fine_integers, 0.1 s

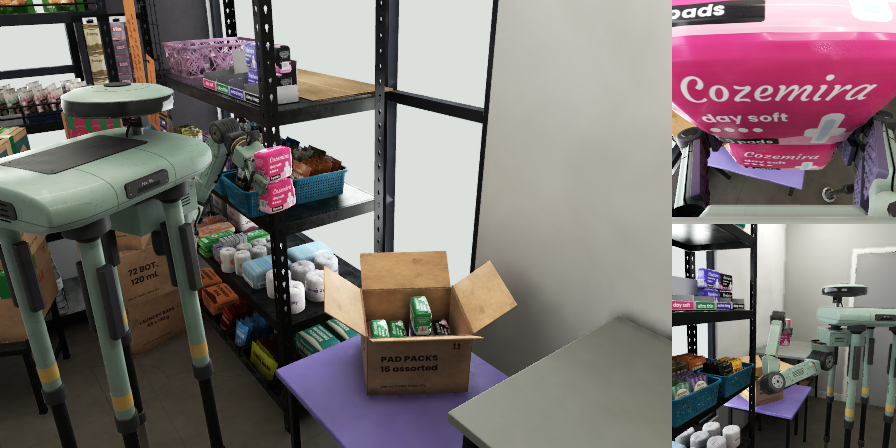R 420 -217 1135, -23 -86 -46, -96 26 0, 87. Base. Camera -792 -1048 1641, 81 43 -40, 46 -89 -2
41968,-21654,113501,13043,-17081,7921,8666,0,0,0

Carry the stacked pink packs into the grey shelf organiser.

41984,-21684,113506,13046,-17080,7918,8536,1598,3913,0
